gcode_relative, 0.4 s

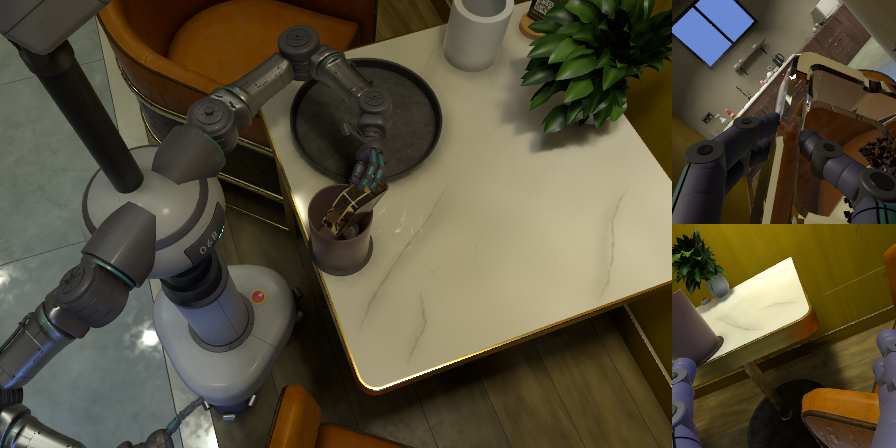R 273 -281 859, 68 73 -7, 66 -65 -38, 83, tips 0 -50 96, 8 49 97, -8 49 97. L 340 167 1014, 31 -94 11, -56 -27 -78, 7, tips 0 11 95, 8 -5 97, -8 -9 96. Camera 522 -291 1855, -21 40 -89, 90 45 -1

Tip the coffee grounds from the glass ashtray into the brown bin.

T2 G91 G1 X-18.3 Y5.9 Z-2.9 A-6.5 B-14.5 C-3.2 S0.0
